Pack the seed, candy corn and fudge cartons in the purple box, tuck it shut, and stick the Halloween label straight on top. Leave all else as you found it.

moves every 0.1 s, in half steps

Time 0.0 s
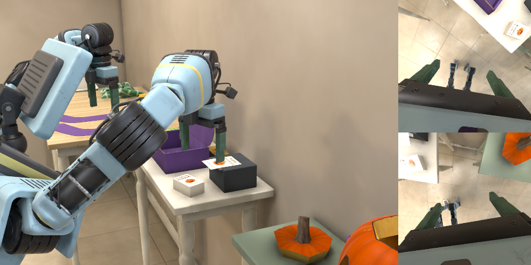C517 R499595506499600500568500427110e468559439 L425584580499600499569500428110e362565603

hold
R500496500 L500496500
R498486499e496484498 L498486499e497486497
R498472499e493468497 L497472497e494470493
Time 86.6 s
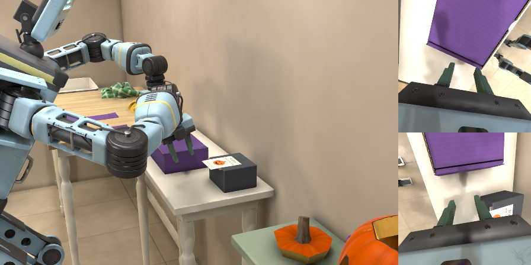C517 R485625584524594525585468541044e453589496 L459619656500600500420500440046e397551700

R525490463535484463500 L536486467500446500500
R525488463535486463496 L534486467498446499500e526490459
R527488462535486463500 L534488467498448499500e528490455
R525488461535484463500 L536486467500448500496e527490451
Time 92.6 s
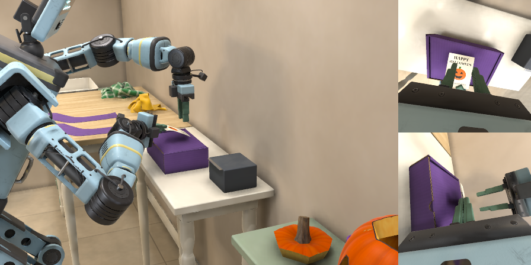C517 R466613628553520582522403509000e439623507 L483609633500600500535500406036e413550664

hold
hold
hold
R500510494500502500500
R501522487500504500500 L500502500
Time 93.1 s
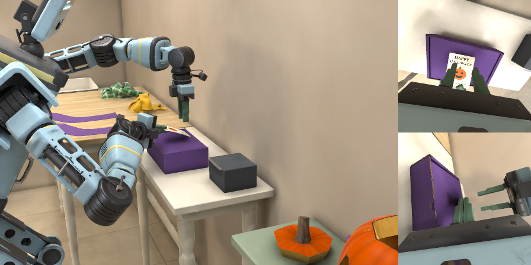C517 R466614627554520582523403509000e439624507 L483609633500600500535500406036e413550665

R500526489 L498516499
R498526495 L498534499
R498526499 L496554500
R496524498e493506495 L496564500
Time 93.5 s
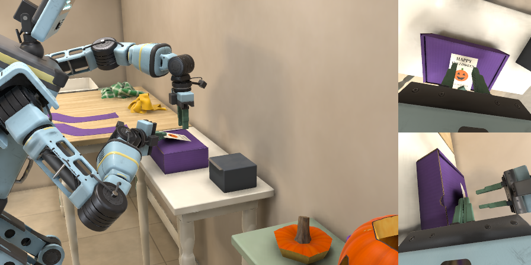C517 R466620626554520582523403508000e435626505 L482617633499600500535500406036e413553666

R498514499 L496560498
L498546499
L500534500
R500500500500500500514 L500526500
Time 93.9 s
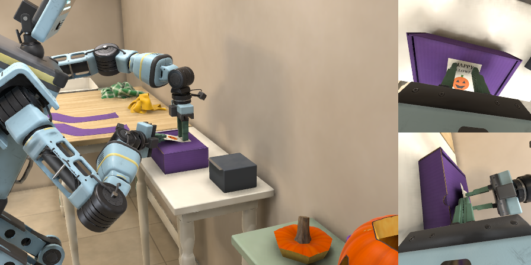C517 R466621626554520582523403508000e435627505 L482626633499600500535500406036e414558667

L500516500
hold
hold
R499500497
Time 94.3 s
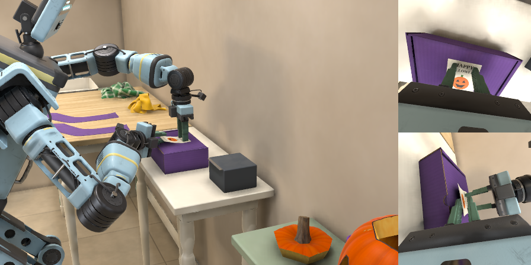C517 R465621625554520582522403508014e435627505 L482627633500600500535500406036e414559667

R491496485
R485490468499498502513
R492478447501492507500
R505466431502486512530
